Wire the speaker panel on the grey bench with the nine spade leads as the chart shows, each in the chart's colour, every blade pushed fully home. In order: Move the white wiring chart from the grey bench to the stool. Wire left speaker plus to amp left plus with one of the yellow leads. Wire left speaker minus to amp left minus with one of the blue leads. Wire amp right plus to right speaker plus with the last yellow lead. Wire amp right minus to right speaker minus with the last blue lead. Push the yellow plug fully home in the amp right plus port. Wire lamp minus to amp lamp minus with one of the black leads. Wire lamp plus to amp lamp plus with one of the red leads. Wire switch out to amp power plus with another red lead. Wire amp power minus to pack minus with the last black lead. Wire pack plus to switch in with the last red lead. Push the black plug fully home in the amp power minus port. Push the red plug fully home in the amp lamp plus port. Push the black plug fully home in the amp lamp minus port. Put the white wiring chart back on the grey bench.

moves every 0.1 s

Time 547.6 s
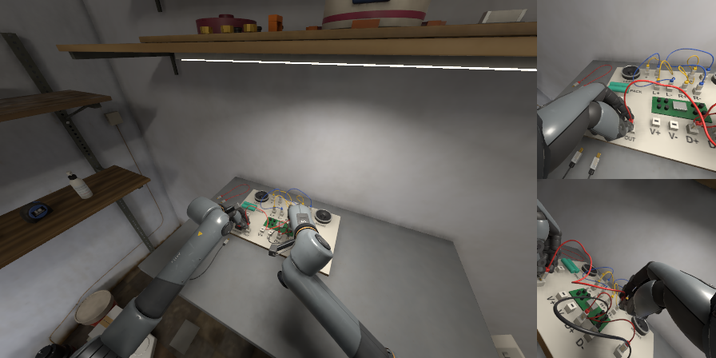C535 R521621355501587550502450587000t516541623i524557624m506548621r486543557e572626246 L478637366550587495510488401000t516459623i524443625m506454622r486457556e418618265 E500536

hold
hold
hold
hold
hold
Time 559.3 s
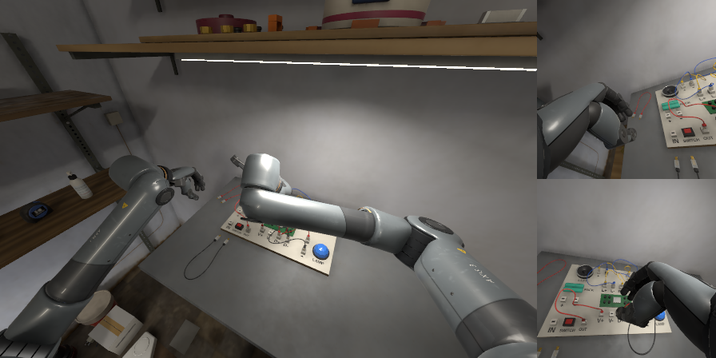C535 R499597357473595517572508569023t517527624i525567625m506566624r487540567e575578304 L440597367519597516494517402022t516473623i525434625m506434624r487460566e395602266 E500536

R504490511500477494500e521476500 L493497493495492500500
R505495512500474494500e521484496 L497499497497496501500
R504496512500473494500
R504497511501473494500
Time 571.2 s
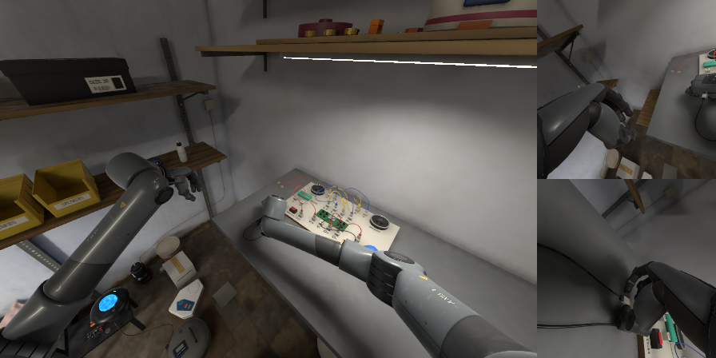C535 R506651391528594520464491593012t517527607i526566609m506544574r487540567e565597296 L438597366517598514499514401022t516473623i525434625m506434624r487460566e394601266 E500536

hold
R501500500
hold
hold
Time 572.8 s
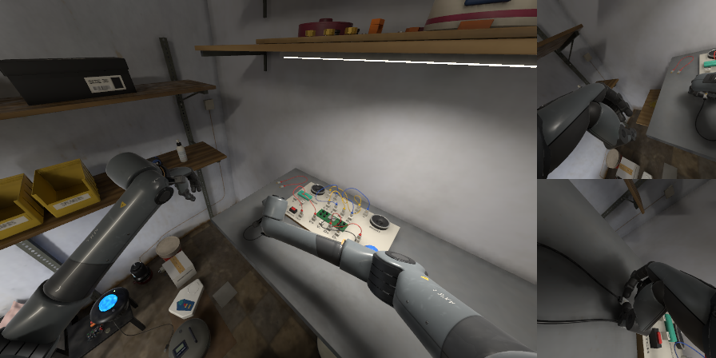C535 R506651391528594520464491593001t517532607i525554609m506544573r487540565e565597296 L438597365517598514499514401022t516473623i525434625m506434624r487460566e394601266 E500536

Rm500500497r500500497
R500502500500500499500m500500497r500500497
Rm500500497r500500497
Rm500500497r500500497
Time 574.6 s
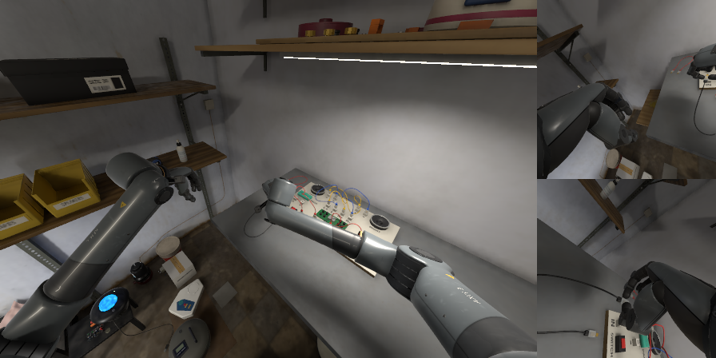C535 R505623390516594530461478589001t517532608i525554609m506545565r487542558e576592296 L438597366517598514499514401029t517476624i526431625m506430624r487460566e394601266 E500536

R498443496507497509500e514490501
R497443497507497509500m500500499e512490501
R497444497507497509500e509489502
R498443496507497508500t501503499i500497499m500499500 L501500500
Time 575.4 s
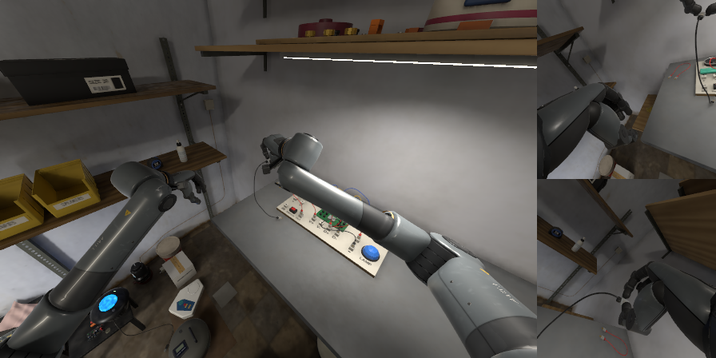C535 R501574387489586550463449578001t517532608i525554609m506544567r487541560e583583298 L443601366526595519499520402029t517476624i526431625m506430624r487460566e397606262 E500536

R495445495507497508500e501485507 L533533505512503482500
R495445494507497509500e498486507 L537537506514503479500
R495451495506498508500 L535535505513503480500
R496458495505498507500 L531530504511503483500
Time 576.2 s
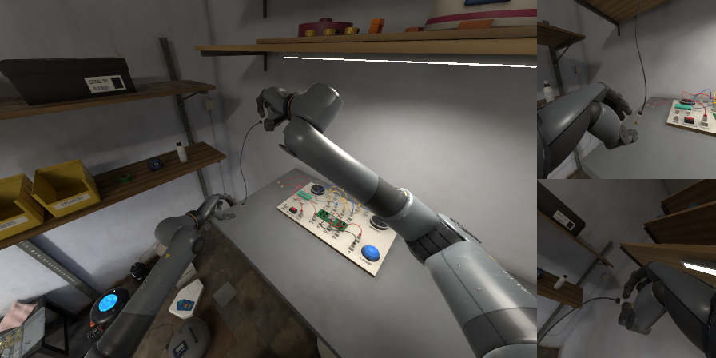C535 R497541385472574561469433568001t517532608i525554609m506544568r487541560e581575302 L466621370563568537506544410029t517476624i526431625m506430624r487460566e414622247 E500536

hold
L500499500
hold
hold
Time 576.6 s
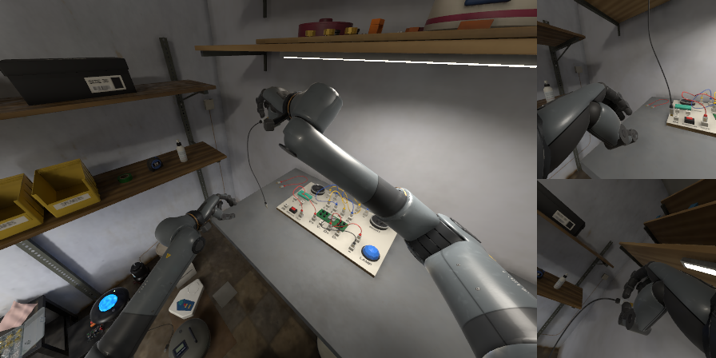C535 R497541385472574561469433568001t517532608i525554609m506544568r487541560e581575302 L466621370563568537506544410029t517476624i526431625m506430624r487460566e414622247 E500536

hold
hold
hold
hold
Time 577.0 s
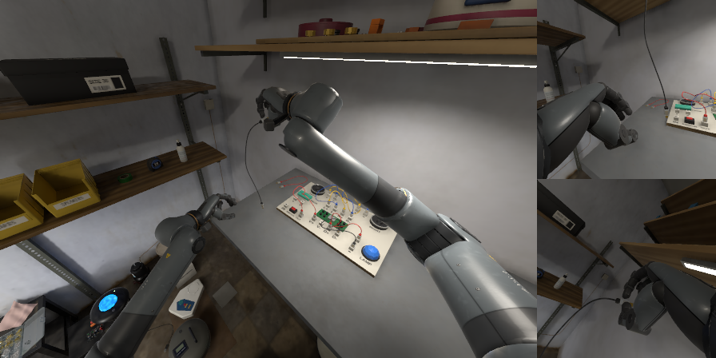C535 R497541385472574561469433568001t517532608i525554609m506544568r487541560e581575302 L466621370563568537506544410029t517476624i526431625m506430624r487460566e414622247 E500536

hold
hold
hold
hold
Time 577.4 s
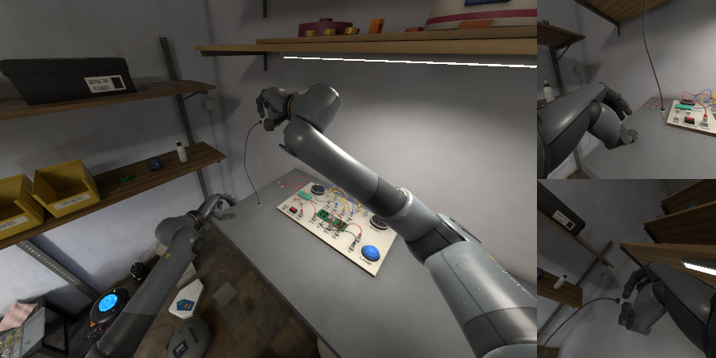C535 R497541385472574561469433568001t517532608i525554609m506544568r487541560e581575302 L466621370563568537506544410029t517476624i526431625m506430624r487460566e414622247 E500536

hold
hold
hold
hold
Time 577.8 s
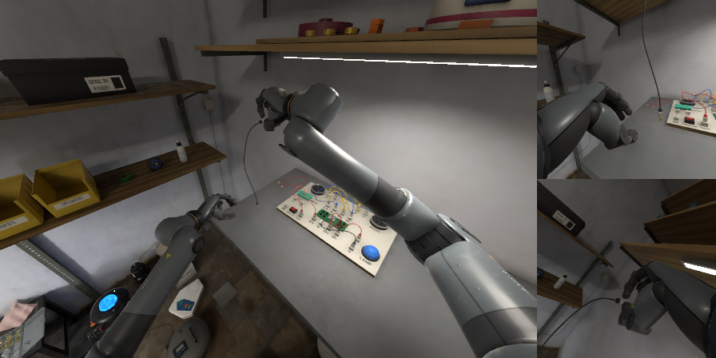C535 R497541385472574561469433568001t517532608i525554609m506544568r487541560e581575302 L466621370563568537506544410029t517476624i526431625m506430624r487460566e414622247 E500536

hold
hold
hold
hold
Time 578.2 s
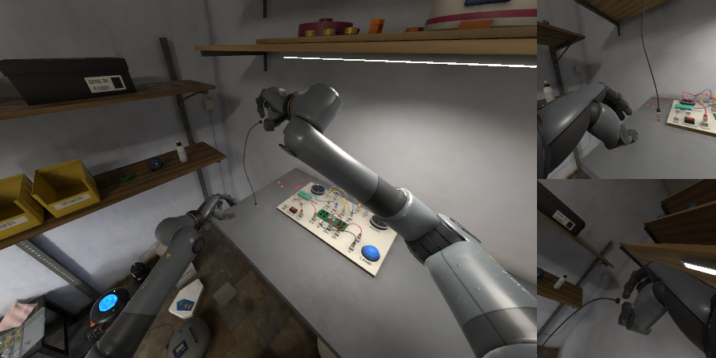C535 R497541385472574561469433568001t517532608i525554609m506544568r487541560e581575302 L466621370563568537506544410029t517476624i526431625m506430624r487460566e414622247 E500536

hold
hold
hold
hold
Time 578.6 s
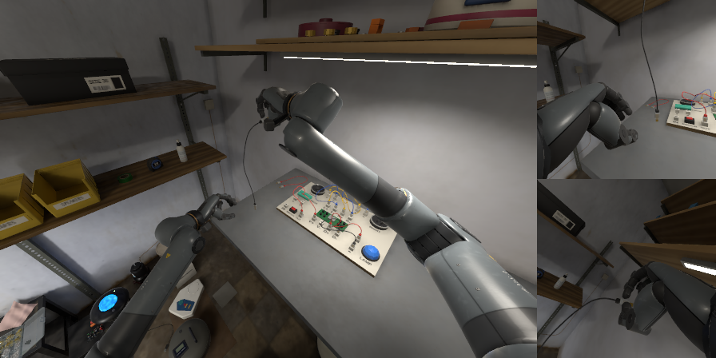C535 R497541385472574561469433568001t517532608i525554609m506544568r487541560e581575302 L466621370563568537506544410029t517476624i526431625m506430624r487460566e414622247 E500536

hold
hold
hold
hold
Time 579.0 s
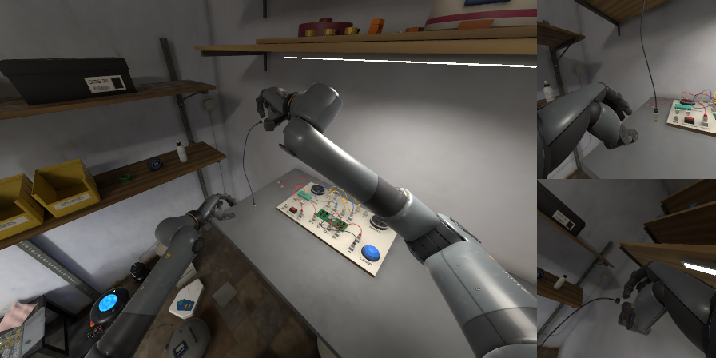C535 R497541385472574561469433568001t517532608i525554609m506544568r487541560e581575302 L466621370563568537506544410029t517476624i526431625m506430624r487460566e414622247 E500536

hold
hold
hold
hold
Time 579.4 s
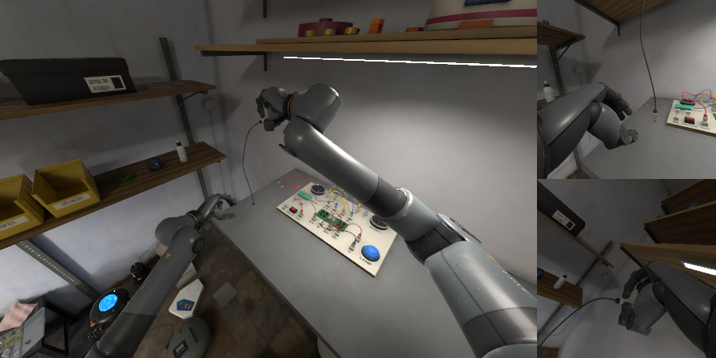C535 R497541385472574561469433568001t517532608i525554609m506544568r487541560e581575302 L466621370563568537506544410029t517476624i526431625m506430624r487460566e414622247 E500536

hold
hold
hold
hold
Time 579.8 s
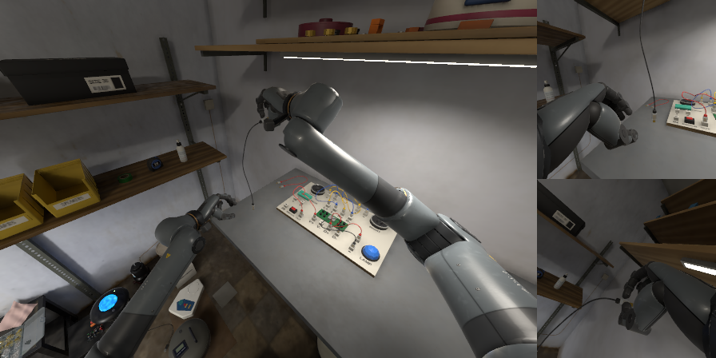C535 R497541385472574561469433568001t517532608i525554609m506544568r487541560e581575302 L466621370563568537506544410029t517476624i526431625m506430624r487460566e414622247 E500536

hold
hold
hold
L502500502497499501500
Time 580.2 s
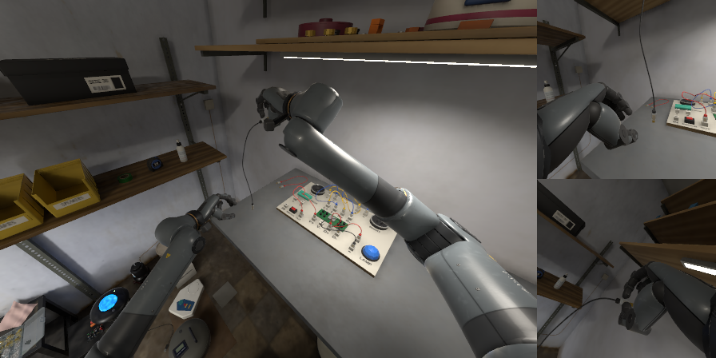C535 R497541385472574561469433568001t517532608i525554609m506544568r487541560e581575302 L466621370563568537506544410029t517476624i526431625m506430624r487460566e414622247 E500536

L504500505494497502500
L506500508490495504500
L508500511485494507500
L511500515481492509500
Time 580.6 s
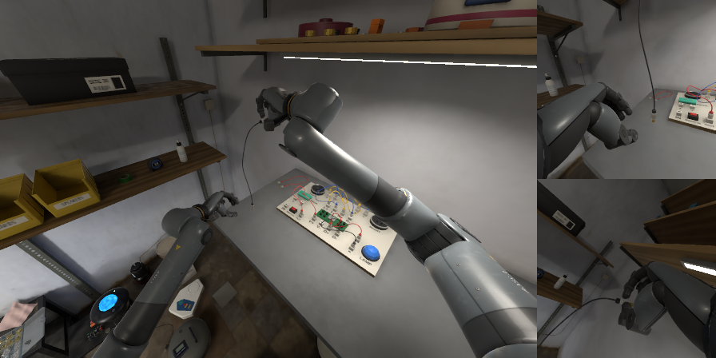C535 R497541385472574561469433568001t517532608i525554609m506544568r487541560e581575302 L469621374556577530509530405029t517476624i526431625m506430624r487460566e419623254 E500536

L513501517479490510500
L514501515480491509500
L515500512482492508500
L518499507487494506500
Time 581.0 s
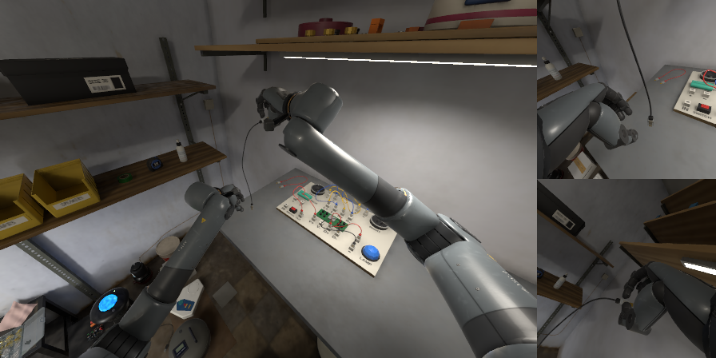C535 R497541385472574561469433568001t517532608i525554609m506544568r487541560e581575302 L473622379543589514518507402029t517476624i526431625m506430624r487460566e427618272 E500536

L520499502492496505500
L519500498496499503500
L517500496
L513500496500500500500
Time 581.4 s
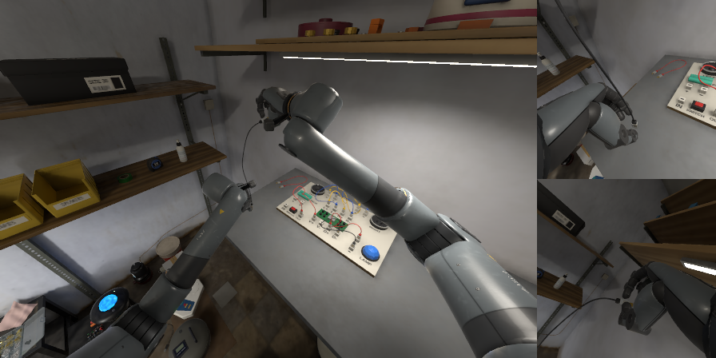C535 R497541385472574561469433568001t517532608i525554609m506544568r487541560e581575302 L482622379537593506523497403029t517476624i526431625m506430624r487460566e432615277 E500536

L508500497
L504500499
hold
hold
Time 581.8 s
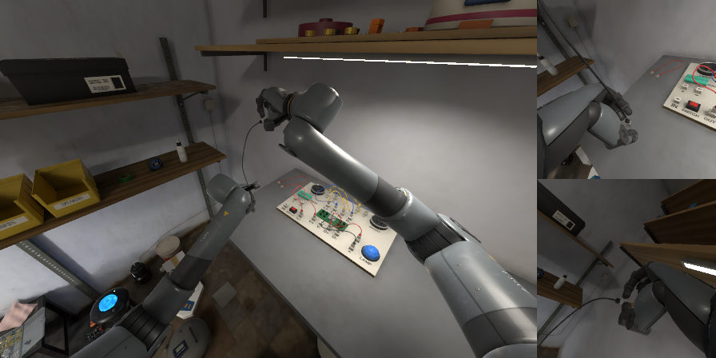C535 R497541385472574561469433568001t517532608i525554609m506544568r487541560e581575302 L484622378537593506523497403029t517476624i526431625m506430624r487460566e434616277 E500536

hold
L498500500
L497501500
hold
hold
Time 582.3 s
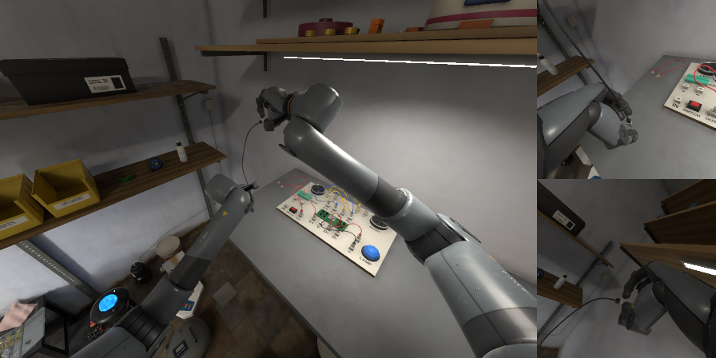C535 R497541385472574561469433568001t517532608i525554609m506544568r487541560e581575302 L483623378537593506523497403029t517476624i526431625m506430624r487460566e433616277 E500536

hold
Lt500494500i499506500m500505500
hold
Lt500495500i499506500m500505500
Lt500495500i499506500m500505500
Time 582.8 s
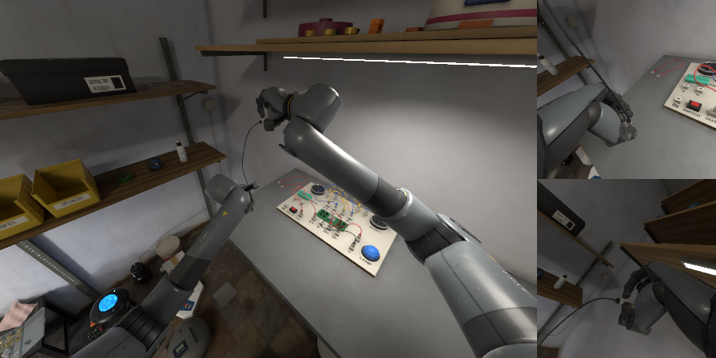C535 R497541385472574561469433568001t517532608i525554609m506544568r487541560e581575302 L483623378537593506523497403018t517470624i525436625m506435624r487460566e433616277 E500536

Lt500496500i499506500m500505500
Lt500495500i499506500m500505500
Lt500495500i499507500m500505500
Lt500495500i499507500m500505500
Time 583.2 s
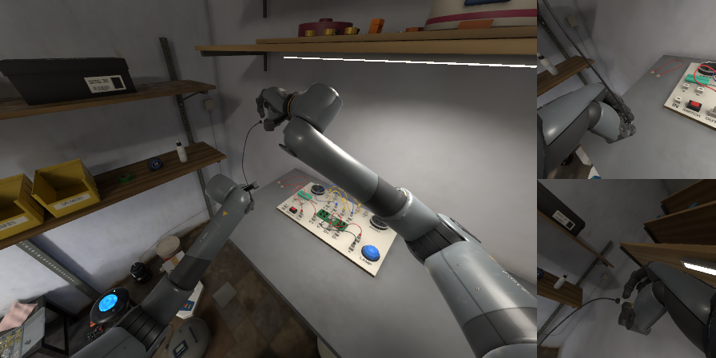C535 R497541385472574561469433568001t517532608i525554609m506544568r487541560e581575302 L483623378537593506523497403005t517465624i524444626m506442625r487460566e433616277 E500536

Li500504499m500505500
Lt500500499i500502499m500505500
Lt500494498i499506498m500501499
Lt502483495i499511497m500504497r500500498
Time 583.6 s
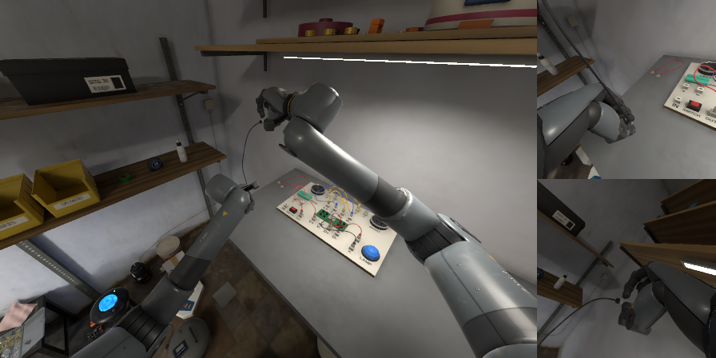C535 R497541385472574561469433568001t517532608i525554609m506544568r487541560e581575302 L483623378537593506523497403002t516464624i524446626m506447624r487460566e433616277 E500536

Lt503474490i499516494m500508495r500500497
Lt505471487i498519492m500510494
Li498521491m500509495r500500497
Lt504478491i498519492m500506497r500500497
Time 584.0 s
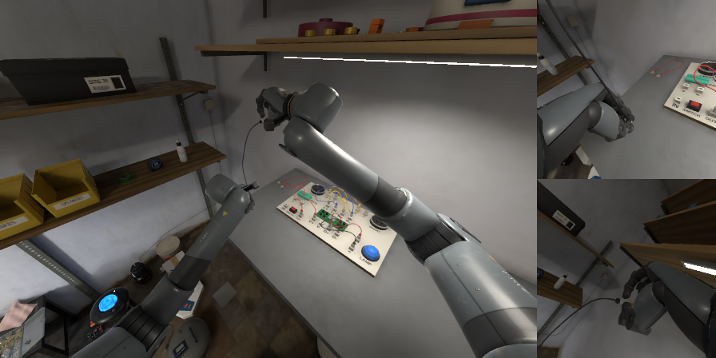C535 R497541385472574561469433568001t517532608i525554609m506544568r487541560e581575302 L483623378537593506523497403000t515460623i524445626m506451621r487460563e433616277 E500536

Lt504481493i499516494m500503499r500500497
Lr500500497
hold
R501503499499500501500t500502499m500500501r500500501 L498496500r500499497
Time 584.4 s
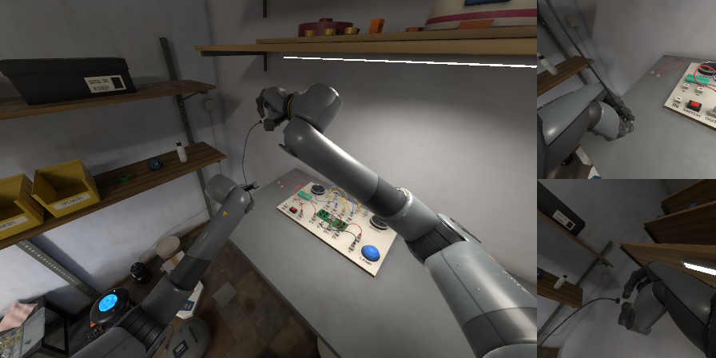C535 R497541385472574561469433568001t517532608i525554609m506544568r487541560e581575302 L483623378537593506523497403000t515460623i524444626m506451622r487460559e433616277 E500536

R503508499498500502500 L495491500501499502500
R505515498496499503500 L491484500502499504500
R508522497494499504500 L488477500502499505500r500499499
R510529497492499505500 L484470500503499506500
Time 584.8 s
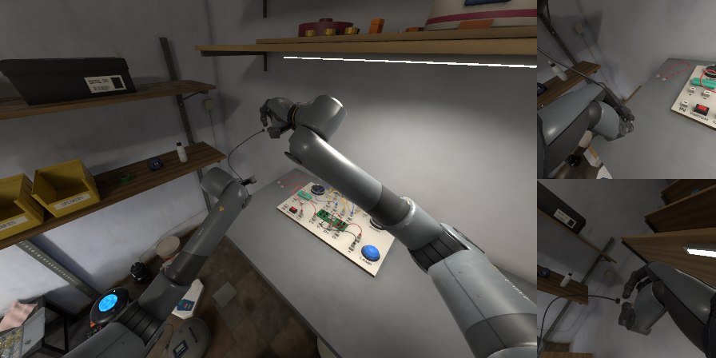C535 R500549384467577555472437572001t517532608i525554609m506544569r487541561e583579300 L478615378532594510525502403000t515460623i524444626m506451622r487458557e432614279 E500536

R511535497491499506500 L482464500504499507500
R511537497490498507500 L480462501504498508500
R511537496490498507500e513517483 L480463501503498508500e489486514
R511537496490499507500 L481463500504498508500e489485514
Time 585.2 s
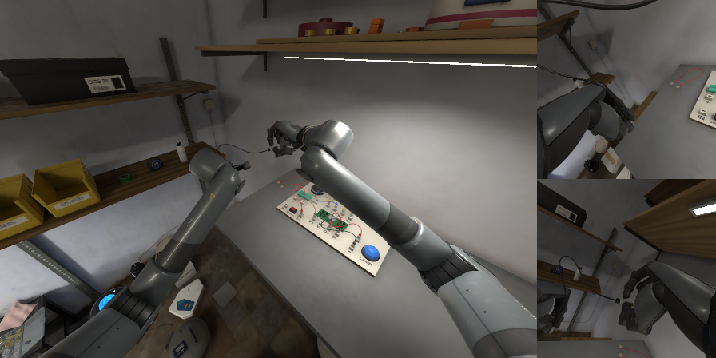C535 R504565382458580543476445580001t517532608i525554609m506544569r487541561e588587293 L470599379520597516526510404000t515460623i524444626m506451622r487458557e428609284 E500536

R509538497489499507500 L482462500504498508500e491485513
R503537496489498507500 L486462500504498508500e494483515
R497537496490499507500 L491463501504499507500
R490538497490499507500 L497463501504499507500
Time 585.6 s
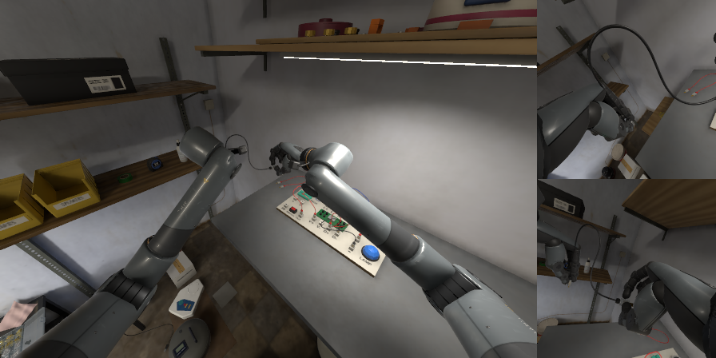C535 R504582380449581530481456587001t517532608i525554609m506544569r487541561e590595287 L464583380509597523527520406000t515460623i524444626m506451622r487458557e425603290 E500536

R483538497490499507500 L503463501504498508500
R478537496490498507500 L506463501504498508500
R476537496490498506500 L508463501504498508500
R476538496490499507500 L509462500504499508500
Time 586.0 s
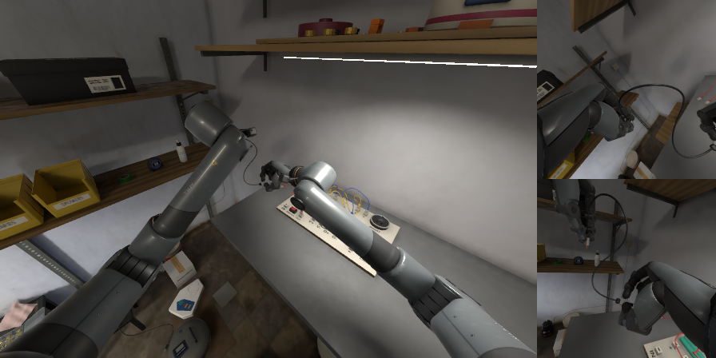C535 R495598378440578516482467593001t517532608i525554609m506544569r487541561e584601284 L466567380497596529527529408000t515460623i524444626m506451622r487458557e427593298 E500536

R476538496491499507500 L508462500504499508500
R478533497492499506500 L507467500503498507500
R481529497492499505500 L506472501503498506500
R486522498494499504500 L505479501503499504500
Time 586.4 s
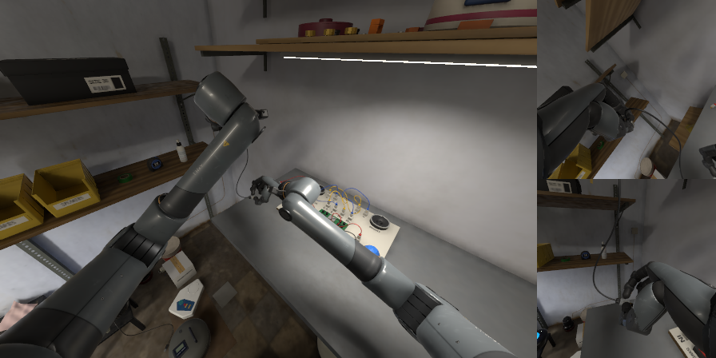C535 R486612376433574505483478596001t517532608i525554609m506544569r487541561e577607283 L469553380486593534526536410000t515460623i524444626m506451622r487458557e431583304 E500536

R491514498496500503500 L503486500502500503500
R496507499 L502492499
hold
hold
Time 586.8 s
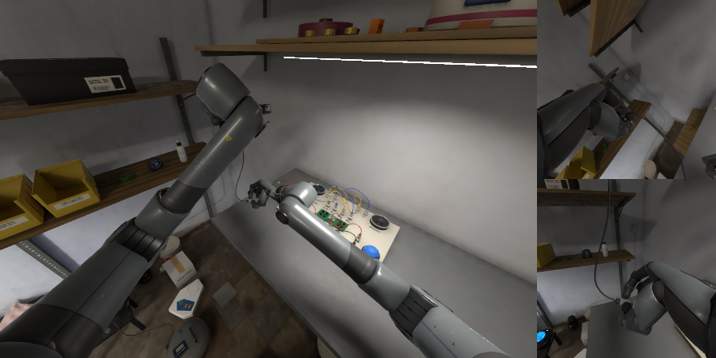C535 R484615376431573504484479597001t517532608i525554609m506544569r487541561e575608282 L469550380485593535525538411000t515460623i524444626m506451622r487458557e432580306 E500536

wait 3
L500500500
Ri500498499
Rt500498503i501505506
Rt499486513i502524516m500500502r500500501
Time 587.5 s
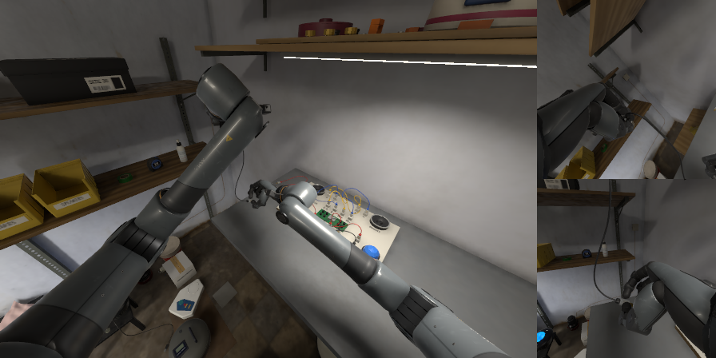C535 R484614376432573504484479597001t517532608i525555611m506544569r487541561e576608282 L469550380485593535525538411000t515460623i524444626m506451622r487458557e432581306 E500536

Rt499468516i503542515m500500505r500499503
Rt501463510i504540507m500500505r500499505
Rt501471501m500500504
Rt501484498i501510498
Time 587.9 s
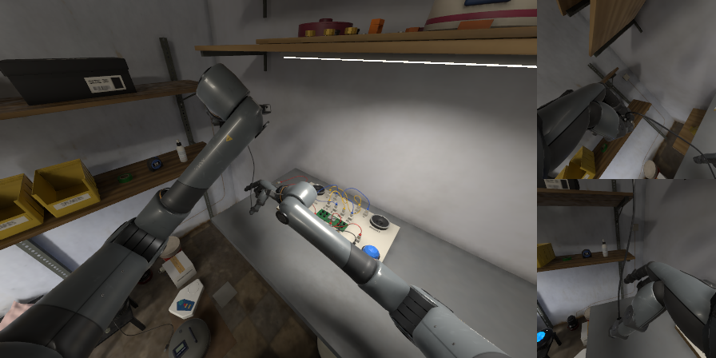C535 R484614376432573504484479597061t517495623i529601625m506544574r487540566e576608282 L469550380485593535525538411000t515459623i524444626m506451622r487458557e432581306 E500536

Ri500505499r500500501
hold
hold
hold
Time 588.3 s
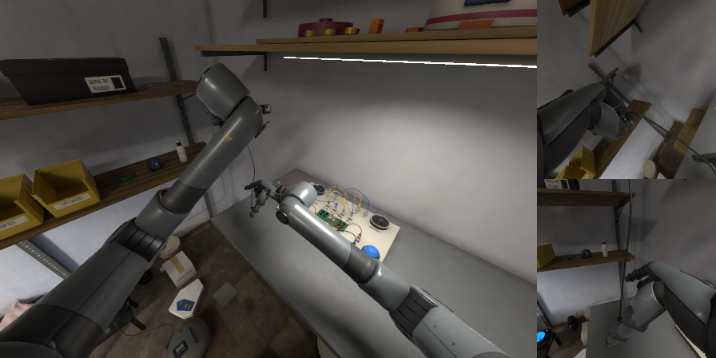C535 R484614376432573504484479597070t517487622i529604624m506544575r487540566e576608282 L469550380485593535525538411000t515459623i524444626m506451622r487458557e432581306 E500536

hold
hold
hold
hold
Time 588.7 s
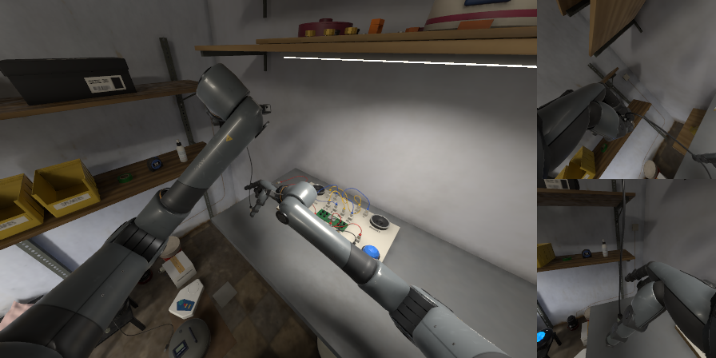C535 R484614376432573504484479597070t517487622i529604624m506544575r487540567e576608282 L469550380485593535525538411000t515459623i524444626m506451622r487458557e432581306 E500536

R502501498502502500500
R506503496503504500500
R512505493505508499500
R517506490508512499500
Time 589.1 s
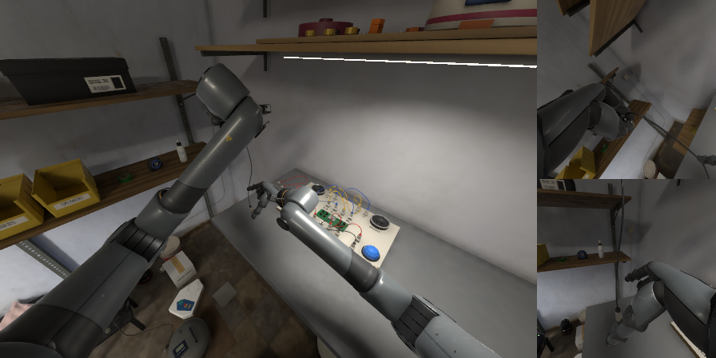C535 R487616374433573512490475596070t517487622i529604624m506544575r487540567e576612277 L469550380485593535525538411000t515459623i524444626m506451622r487458557e432581306 E500536

R520508488510515499500
R522509487511517499500
R521508487511517499500
R518507489509514500500
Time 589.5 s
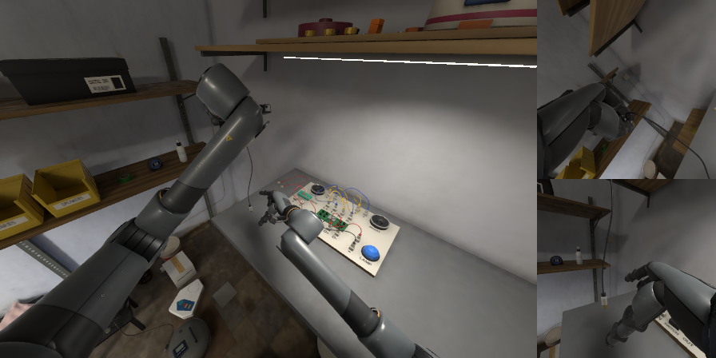C535 R495619371439571534509463592070t517487622i529604624m506544575r487540567e570623259 L469550380485593535525538411000t515459623i524444626m506451622r487458557e432581306 E500536

R513506492507510500500
R509505495504507499500e490506481
hold
R501501500501501500500
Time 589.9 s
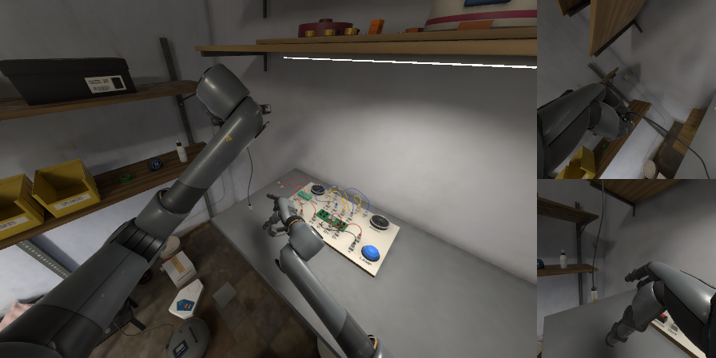C535 R501621368445568548521455587070t517487622i529604624m506544575r487540567e565627250 L469550380485593535525538411000t515459623i524444626m506451622r487458557e432581306 E500536

hold
hold
hold
hold
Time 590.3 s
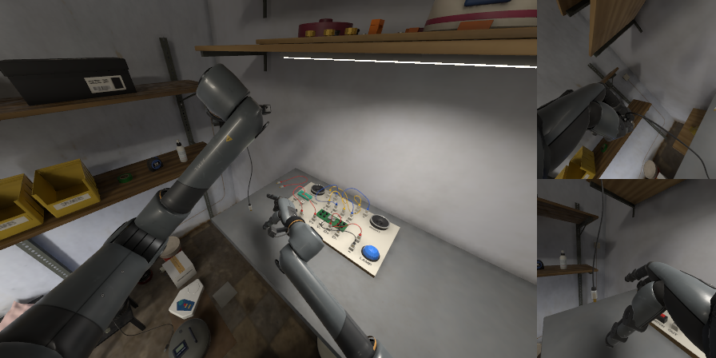C535 R501621368445568549521454586070t517487622i529604624m506544575r487540567e565627250 L469550380485593535525538411000t515459623i524444626m506451622r487458557e432581306 E500536

hold
hold
hold
hold
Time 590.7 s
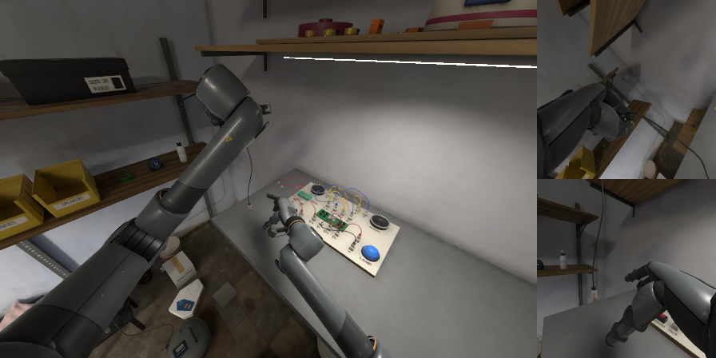C535 R501621368445568549521454587070t517487622i529604624m506544575r487540567e565627250 L469550380485593535525538411000t515459623i524444626m506451622r487458557e432581306 E500536

hold
hold
hold
hold
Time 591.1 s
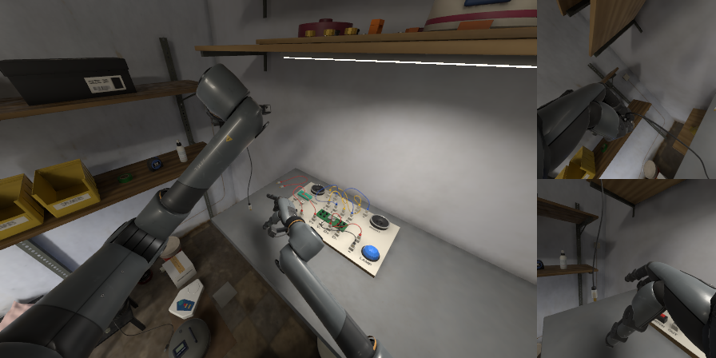C535 R501621368445568549521454587070t517487622i529604624m506544575r487540567e565627250 L469550380485593535525538411000t515459623i524444626m506451622r487458557e432581306 E500536

hold
hold
hold
hold
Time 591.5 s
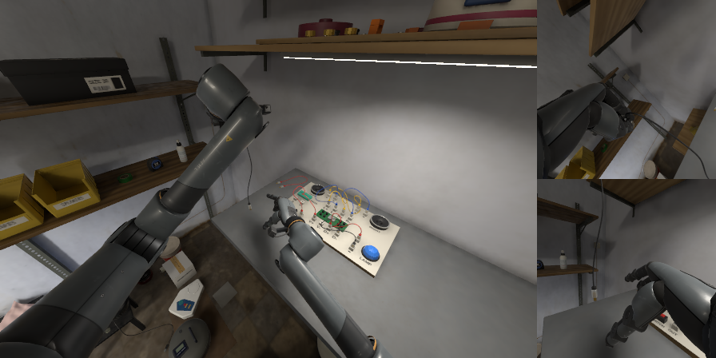C535 R501621368445568549521454587070t517487622i529604624m506544575r487540567e565627250 L469550380485593535525538411000t515459623i524444626m506451622r487458557e432581306 E500536

hold
hold
hold
hold
hold
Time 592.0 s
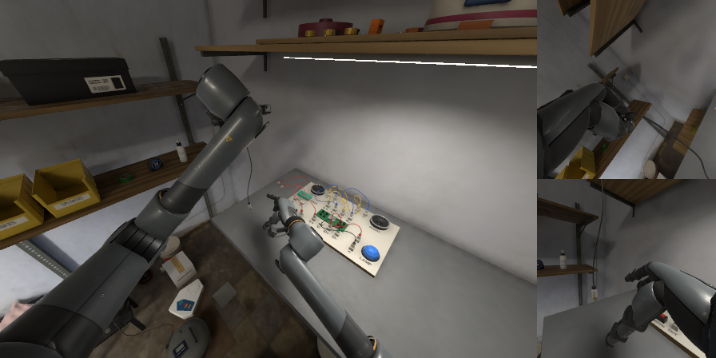C535 R501621368445568549521454587070t517487622i529604624m506544575r487540567e565627250 L469550380485593535525538411000t515459623i524444626m506451622r487458557e432581306 E500536

hold
hold
hold
hold
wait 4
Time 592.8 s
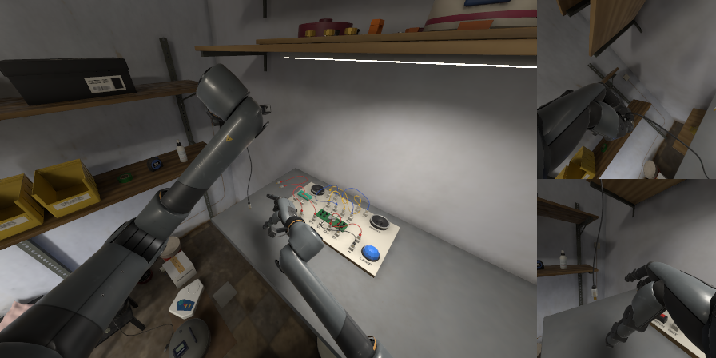C535 R501621368445568549521454587070t517487622i529604624m506544575r487540567e565627250 L469550380485593535525538411000t515459623i524444626m506451622r487458557e432581306 E500536

R498499501497501499500t500504502i500495501
R497498503494503497500t500510502i499490501e503496516
R494496505490506495500t500513501i499490500e503493527 Lt506482492i498518493r500499500
R492495508485508493500t500512501i499492499e494490535
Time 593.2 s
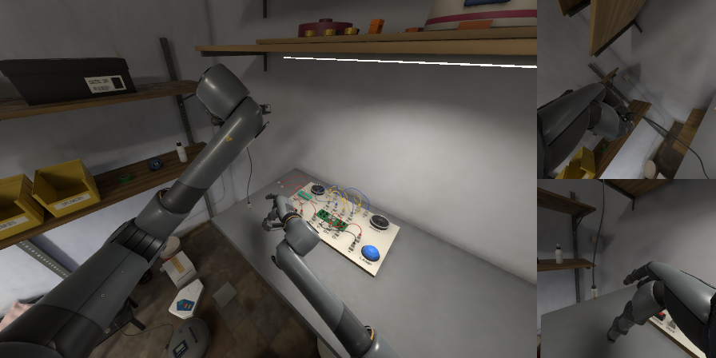C535 R499620369450574545524461589057t517495623i528593626m506544575r487540567e565625256 L469550380485593535525538411000t515459623i524444626m506451622r486458557e432581306 E500536

R489494510480510491500i499493499e491483548 Lt506481492i498519493m500504498
R488493511478511490500i499489500e492473559 L499500500t505480492
R487494510479511490500t500503498i499489500e491467558 Lt504479491m500504498
R486495508481510491500t500508499i499489500e486466549 Lt504477491m500504498
